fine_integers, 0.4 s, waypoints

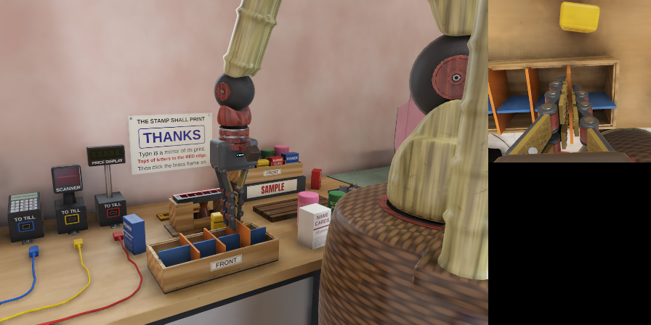R 428 37 885, 2 -1 -100, -32 -95 0, 3. Camera -69 573 1179, 64 -74 -22, -75 -66 1
42808,3740,88512,30910,-5094,372,278

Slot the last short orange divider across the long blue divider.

42921,3670,87389,30935,-5124,-34,0
